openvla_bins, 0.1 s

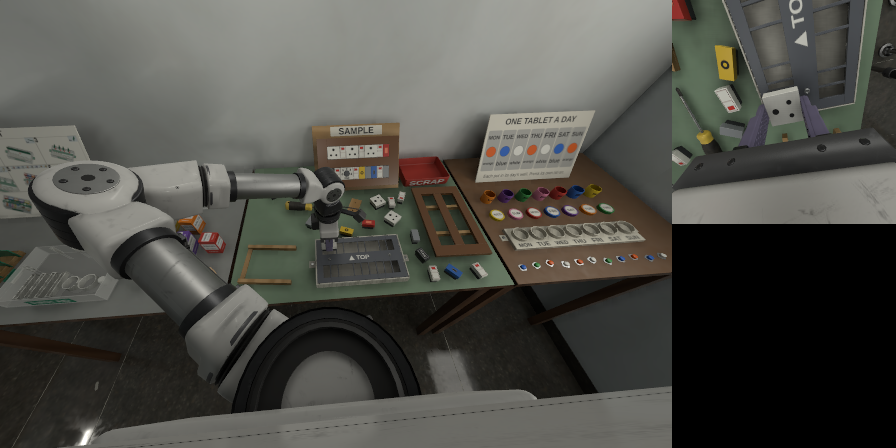R -22 50 683, -1 61 79, 8 79 -61, 44. Base. Head -4 53. Camera 650, 0 -61 -79

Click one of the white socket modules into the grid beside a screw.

128 129 129 128 128 128 78 128 128 128 128 128
